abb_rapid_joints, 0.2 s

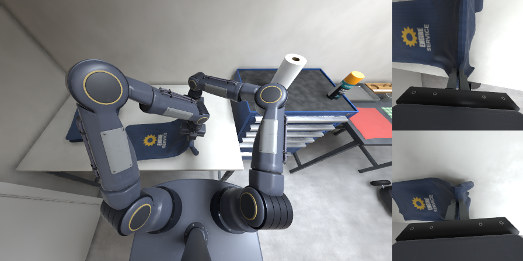R joints 1 66 47 70 -53 71 -130, 549 34 985, -3 19 -98, 1 -98 -19, 7. L joints -26 41 12 109 -42 57 68, 379 32 986, 5 19 -98, 0 -98 -19, 5. Torso joints 587. Base. Head 0 57. Camera 43 -1 1587, 54 0 -84, 0 -100 0
T_ROB_R: MoveAbsJ [0.9,66.1,46.6,69.8,-53.4,71.3,-129.7], vmax, fine, tool0;
T_ROB_R: g_MoveTo 6.8;
T_ROB_L: MoveAbsJ [-26.4,40.7,12.2,109.1,-41.8,57.1,67.8], vmax, fine, tool0;
T_ROB_L: g_MoveTo 4.8;
Set_torso [587.1];
Set_base [0.0,0.0,0.0];
Set_head [0.0,57.3];

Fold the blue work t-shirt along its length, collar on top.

T_ROB_R: MoveAbsJ [-5.1,67.2,43.3,65.8,-55.8,77.2,-127.4], vmax, fine, tool0;
T_ROB_R: g_MoveTo 6.6;
T_ROB_L: MoveAbsJ [-20.6,36.7,14.2,112.8,-39.8,49.7,63.6], vmax, fine, tool0;
T_ROB_L: g_MoveTo 0.0;
